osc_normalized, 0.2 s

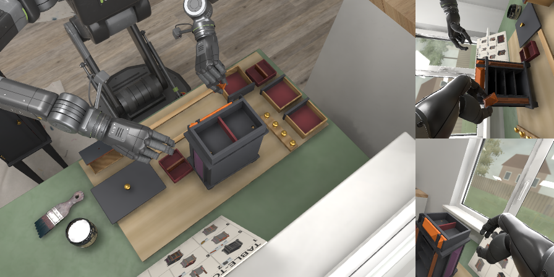R 619 -190 1087, 35 50 -80, 80 29 53, 26, tips 15 26 124, 24 67 125, 6 67 125, -10 40 66, -22 39 60. L 525 59 1005, 70 22 -68, -50 83 -24, 9, tips 15 -30 124, 15 -64 126, 7 -44 64, -9 -41 58, -20 -39 54. Base. Camera 967 -325 1887, -34 26 -90, 59 81 1

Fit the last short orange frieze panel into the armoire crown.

[0.000, 0.000, 0.000, 0.000, 0.000, 0.000, 0.45, 0.000, 0.000, 0.000, 0.000, 0.000, 0.000, 0.000, 0.000, 0.000, 0.000, 0.000, 0.000, 0.000, 0.000, 0.000, 0.047, 0.013, 0.140, 0.186, -0.181, -0.187, 1.00, 0.000, 0.000, 0.000, 0.000, 0.000, 0.000, 0.000, 0.000, 0.000, 0.000, 0.000, 0.000, 0.000, 0.000, 0.000, 0.000, 0.000, 0.000]
